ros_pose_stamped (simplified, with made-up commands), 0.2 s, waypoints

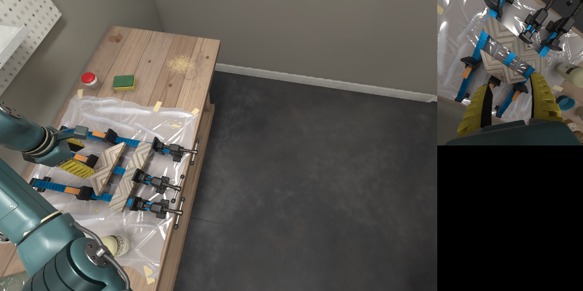R 317 425 220, 0 0 -100, -69 -73 0, 72. Base. Camera 255 12 725, 35 8 -93, 22 -98 0
pose: {position: {x: 0.3166, y: 0.4249, z: 0.2199}, orientation: {x: 0.929, y: -0.370, z: 0.001, w: 0.002}}
gripper: {position: 0.0721}
base: {forward: 0.0000, left: 0.0000, turn_left: 0.000}

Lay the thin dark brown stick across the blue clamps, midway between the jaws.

pose: {position: {x: 0.3165, y: 0.4251, z: 0.2197}, orientation: {x: 0.930, y: -0.369, z: 0.001, w: 0.002}}
gripper: {position: 0.0711}
base: {forward: 0.0000, left: -0.0014, turn_left: 0.001}
